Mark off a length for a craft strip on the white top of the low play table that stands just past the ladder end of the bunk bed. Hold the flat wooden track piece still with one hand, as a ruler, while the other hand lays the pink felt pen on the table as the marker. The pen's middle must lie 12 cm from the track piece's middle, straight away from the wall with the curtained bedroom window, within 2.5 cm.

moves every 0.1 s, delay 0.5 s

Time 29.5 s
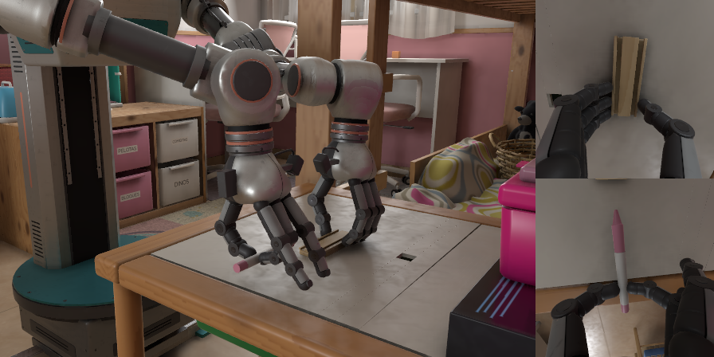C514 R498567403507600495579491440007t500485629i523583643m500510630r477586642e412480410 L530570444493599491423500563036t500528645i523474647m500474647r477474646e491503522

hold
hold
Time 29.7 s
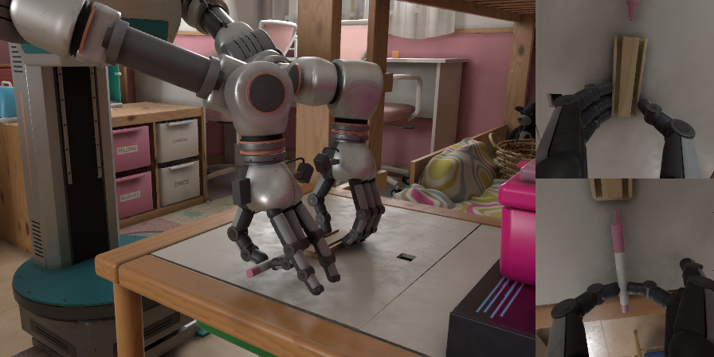C514 R502571407507600495579491439007t500485629i523583643m500510630r477586642e417482413 L530570444493599491423500563036t500528645i523475646m500474647r477474646e491503522

hold
Rt500502499m500498499r500500501
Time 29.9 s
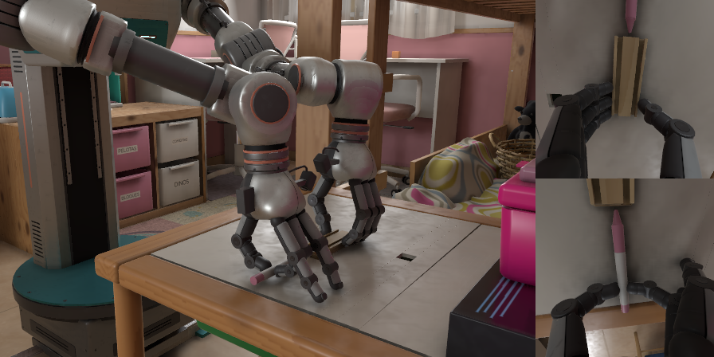C514 R502574408507600495579491439007t500485629i523583643m500510630r477586642e418484414 L530570444493599491423500563036t500528645i523475646m500474647r477474646e491503522

R500501500500500501500t500500499i500499500m500499500r500501500
Rt500499500i500499500m500501500r500499500
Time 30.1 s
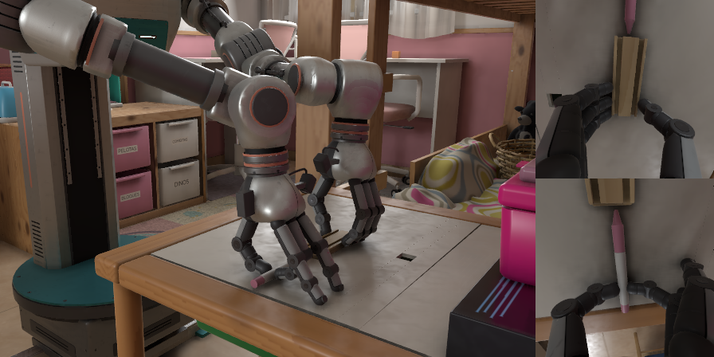C514 R502575408508600494579490440007t500485629i523583643m500510630r477586642e418485415 L530570444493599491423501563036t500528645i523475646m500474647r477474646e491503522

Rt500498500i500500501m500502500r500499501
Rt500497500i500500501m500502500
Rt500497500i500501500m500503500
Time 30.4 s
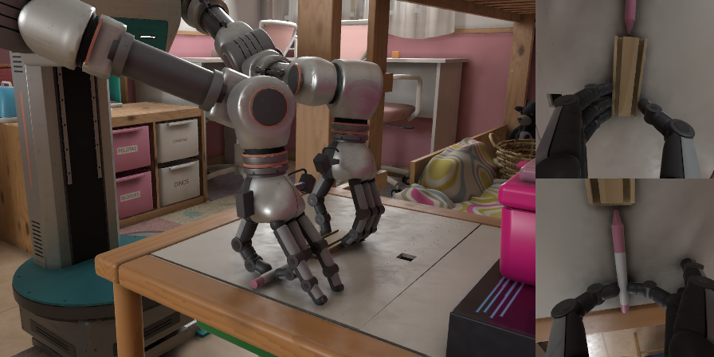C514 R502575408508600494579490440007t500485629i523583643m500510630r477586642e418485415 L530570444493599491423500563036t500528645i523475646m500474647r477474646e491503522

Rt500496500i500503498m500506500r500505496
Rt500498500i500513491r500512491
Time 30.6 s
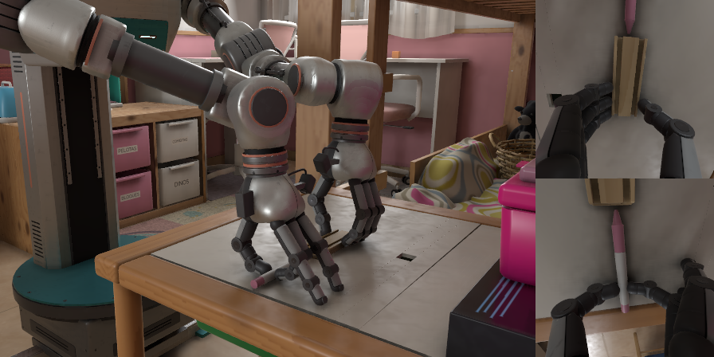C514 R503575408508600494579490440008t500485629i523583643m500510630r477586642e418485415 L530570444493599491423500563036t500528645i523475646m500474647r477474646e491503522

Ri500513490
Rt500500501i500512491r500512491
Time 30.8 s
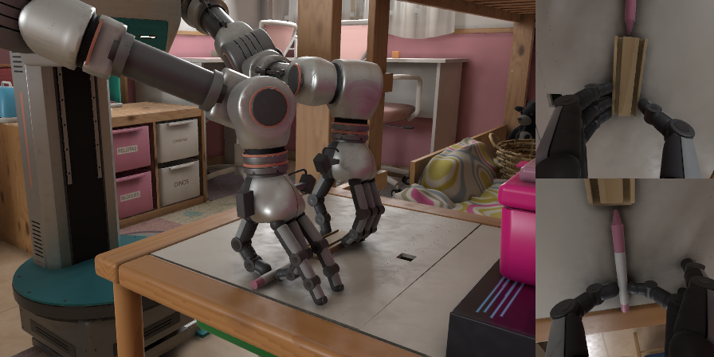C514 R503575408508600494579490440009t500484629i523583642m500511631r477586642e418485415 L530570444493599491423500563036t500528645i523475646m500474647r477474646e491503522

R500497500i500508493
R499492500i500505496
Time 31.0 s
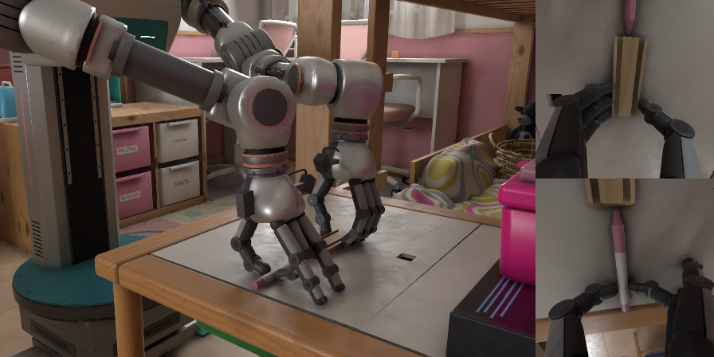C514 R503575408508600494579490440013t500482629i523585642m500512631r477586642e418485415 L530570444493599491423500563036t500528645i523475646m500474647r477474646e491503522

R498486498e498488495
R496479495i500502498r500501499
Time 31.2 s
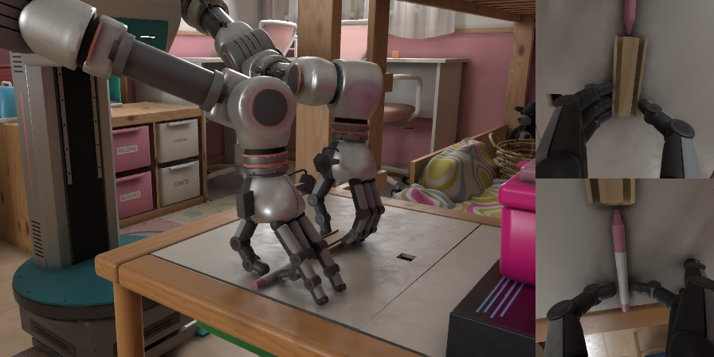C514 R503575408508600494579490440018t500480628i523589640m500516631r477590639e418485415 L530570444493599491423500563036t500528645i523475646m500474647r477474646e491503522

R495478494
R495483495
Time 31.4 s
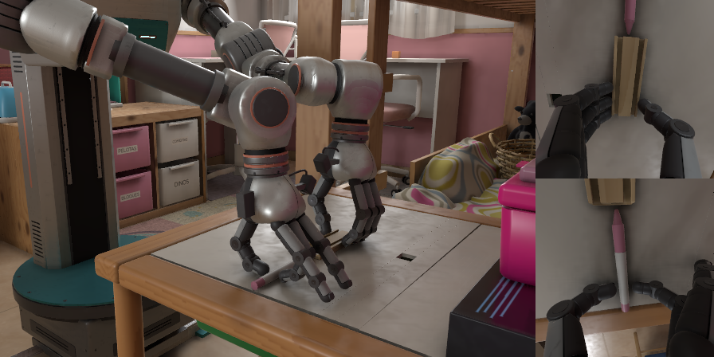C514 R502575408507600494579491440019t500480628i523598633m500517631r477598633e418485415 L530570444493599491423500563036t500528645i523475646m500474647r477474646e491503522

R497489497i500502498
hold
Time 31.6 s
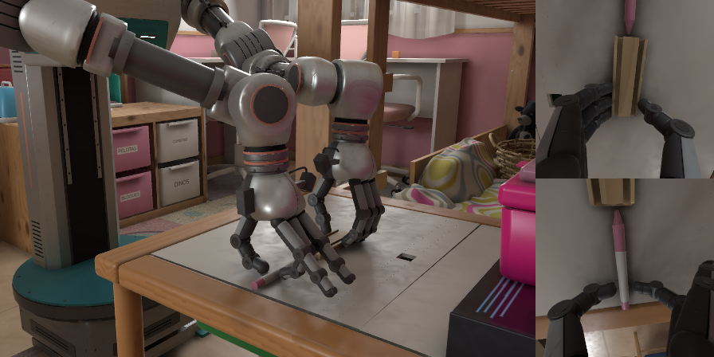C514 R502573408507600494579491440020t500480629i523601631m500518631r477602630e418484414 L530570444493599491423500563036t500528645i523475646m500474647r477474646e491503522

Ri500503497
hold
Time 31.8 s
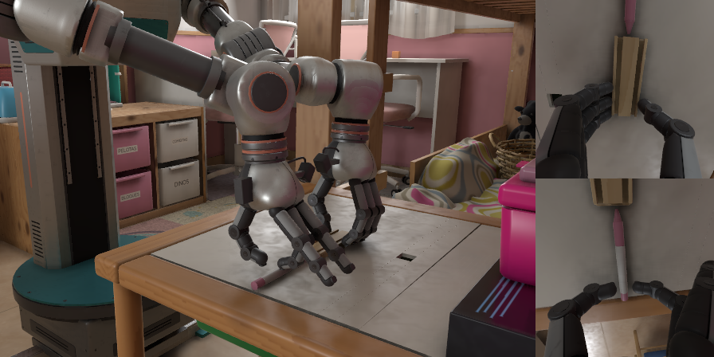C514 R502569407507600494579491440020t500480629i523602630m500518631r477602630e417481413 L530570444493599491423500563036t500528645i523475646m500474647r477474646e490502522

hold
R499498498t500495500m500506500 Lt500497500i500501500m500502500r500502500
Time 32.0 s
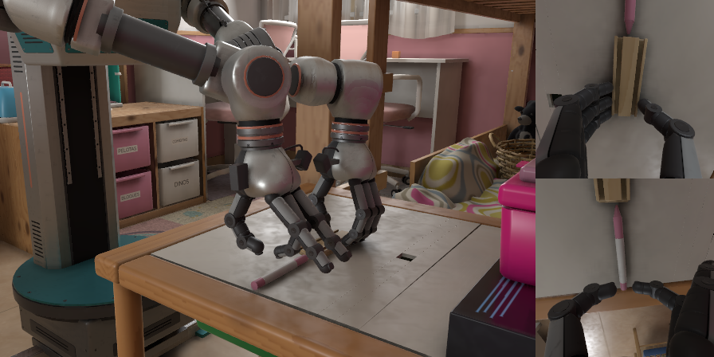C514 R500565406507600494579491440020t500480629i523601631m500518631r477602629e415479411 L530570444493599491423500563036t500528645i523475646m500474647r477474646e490503522

R497496497t500489501m500511500 Lt500501500i500501500m500501500r500501500
R496494496t500485502m500516503 Li500499500m500499500r500499500
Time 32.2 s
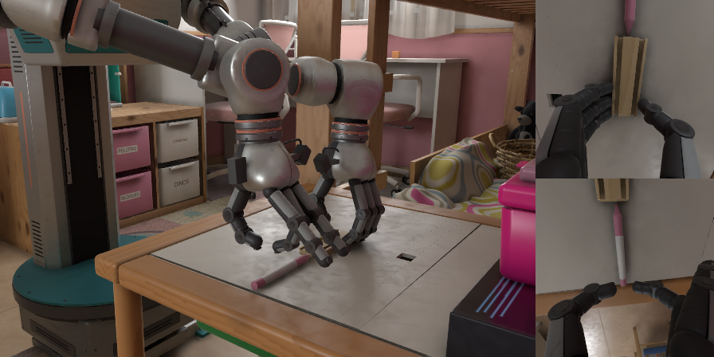C514 R500563406507600494579491440020t500480629i523600631m500518631r477602629e414478411 L530570444493599491423500563036t500528645i523475646m500474647r477474646e490503522

R495492494t500485506m500515506 Lt500502500i500498500m500498500r500498500
R494491493 Lt500502500i500497500m500497500r500497500
R493490493 L500499500t500503500i500497500m500497500r500496500
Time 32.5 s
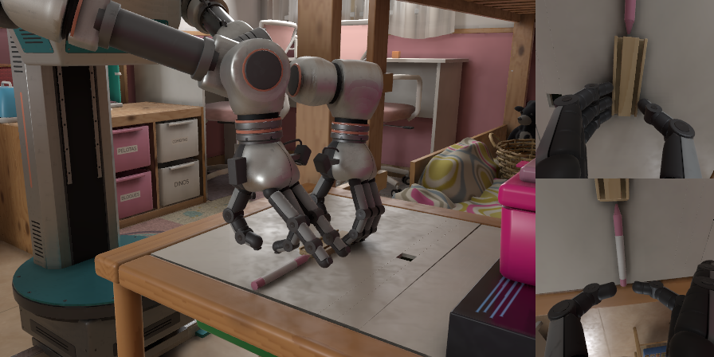C514 R500564406507600494579491440020t500480629i523600631m500518631r477602629e415478411 L530570444493599491423500563036t500528645i523475646m500474647r477474646e490503522

R493489493m500501501 L500493500t500508500i500491500m500491500r500490500
R493489492 L500485500t500513500i500486500m500487500r500486500
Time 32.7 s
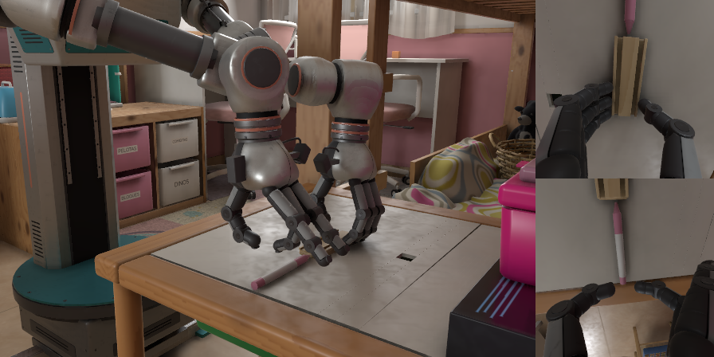C514 R500563405507600494579491440024t500478629i523600631m500520631r477602629e414478410 L530570444493599491423500563037t500529645i523475647m500474647r477474647e490503522

R493489493 L499478501t500515500i500484500m500484500r500485500
R493489492 L498474502
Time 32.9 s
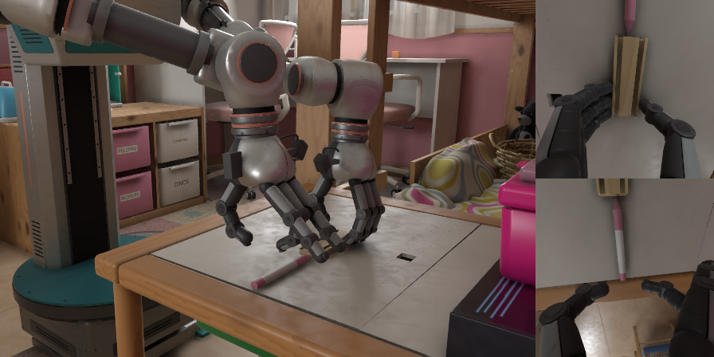C514 R499561404507600494579491439047t500468632i523600631m500532634r477602629e412477409 L530570444493599491423500563039t500530645i523474647m500473647r477473647e490503522

R494490493 L495472505501500501500e506506507
R494491494 L493470508502500501500e506506507
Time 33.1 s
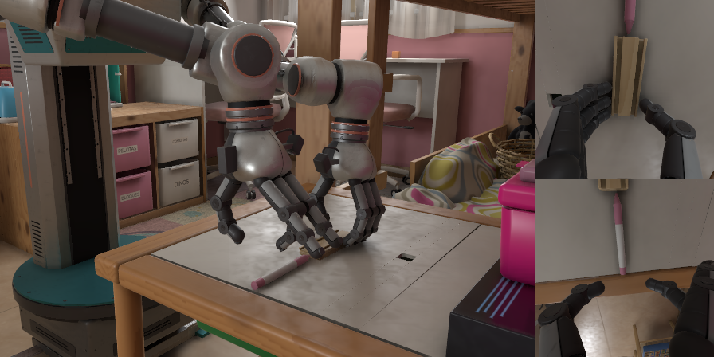C514 R497559402507600494579491440057t500462635i523600631m500537637r477602629e411475408 L530570444493599491423500563042t500531645i523472647m500471647r477471647e491503522

R495493495 L492472510503501501500e507504507
R496494496 L492475510503501501500e509501507
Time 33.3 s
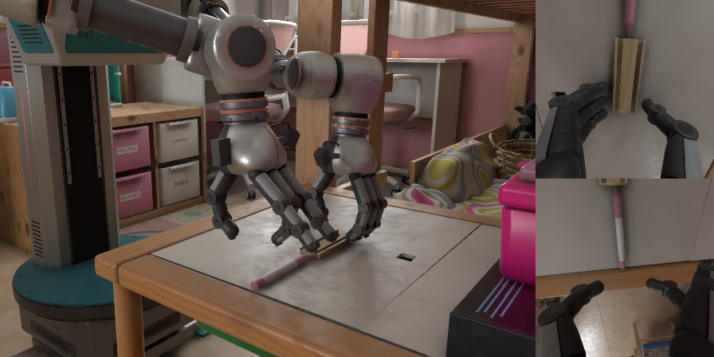C514 R496557401507600494579491440058t500462636i523600631m500537637r477602629e409474407 L530568444493599491423500563049t500534645i523468647m500468647r477467647e491503523

R497496497 L493481508503500502500e510498507
R498497498 L494487506e510497505
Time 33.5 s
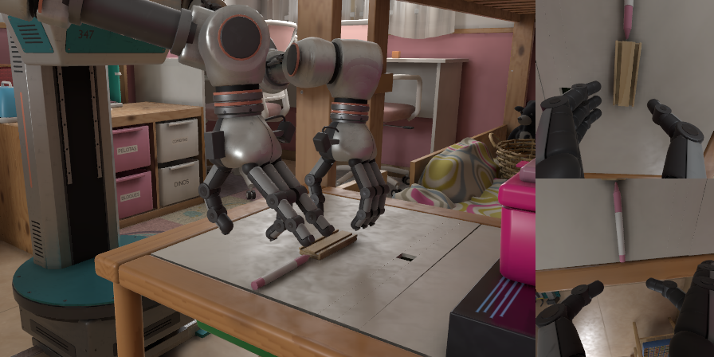C514 R494554399507600494579491440058t500461636i523600631m500537637r477602629e407473406 L529561444493599491423501563070t500544645i523457647m500456647r477456647e492505524

L497493503e506498503
hold
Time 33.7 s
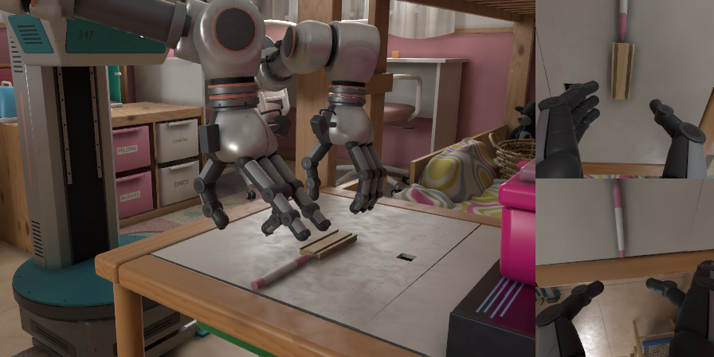C514 R493552397507600494579491440057t500462636i523600631m500537637r477602629e405472405 L528554446493599492423500563075t500547645i523455647m500454647r477455647e493507526

hold
hold
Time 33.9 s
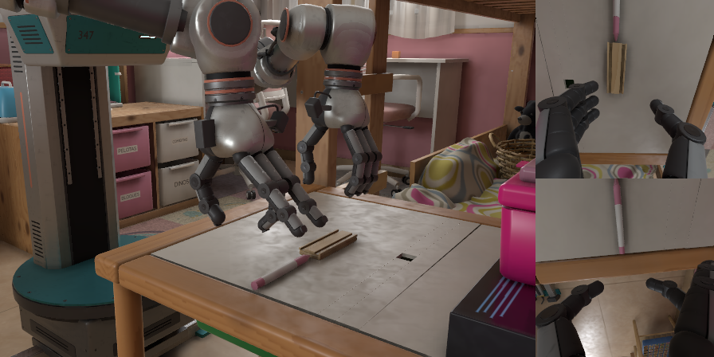C514 R492551397507600494579491440057t500462636i523600631m500537637r477602629e404471404 L526549448493600494423498564075t500547645i523455647m500454647r477454647e495507528

hold
hold
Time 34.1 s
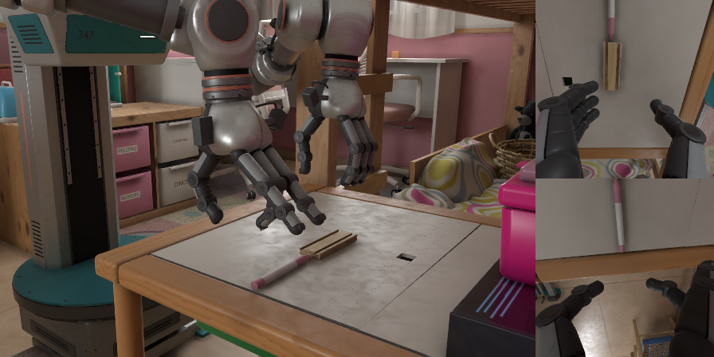C514 R491550396507600494579491440057t500462636i523600631m500537637r477602629e404471404 L525546450492600495423496564076t500547645i523455647m500454647r477454647e497507529

hold
hold
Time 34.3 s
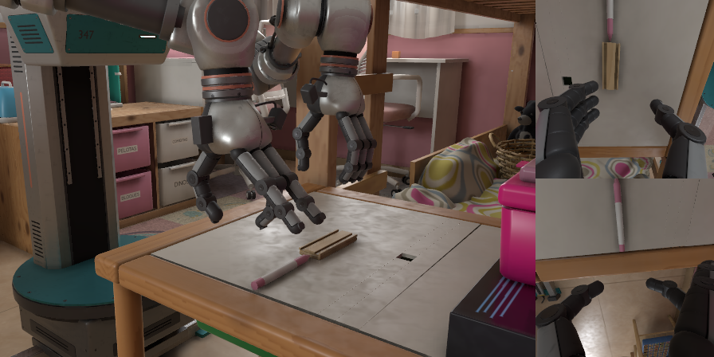C514 R491550396507600494579491440057t500462636i523600631m500537637r477602629e404471404 L524545450491600495423496564076t500547645i523455647m500454647r477454647e498507529

hold
hold
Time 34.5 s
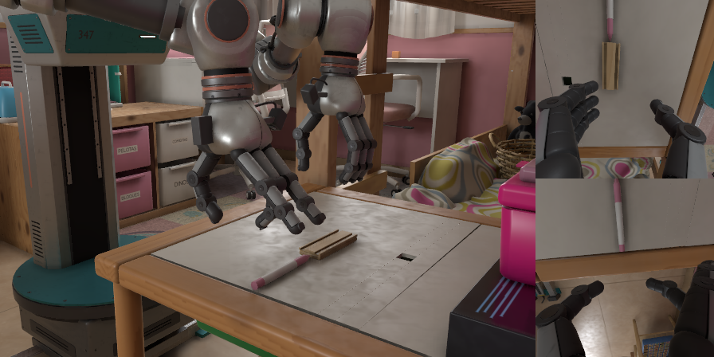C514 R491550396507600494579491440057t500462636i523600631m500537637r477602629e404471404 L524545450491600496423496564076t500547645i523455647m500454647r477454647e498507529

hold
hold
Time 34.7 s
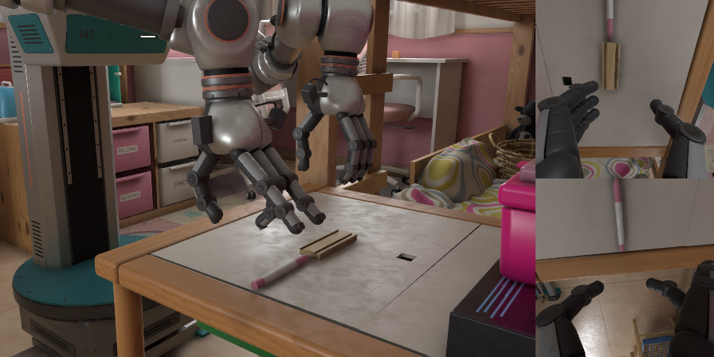C514 R491550396507600494579491440057t500462636i523600631m500537637r477602629e404471404 L524545450491599496423496564076t500547645i523455647m500454647r477454647e498507529

hold
hold
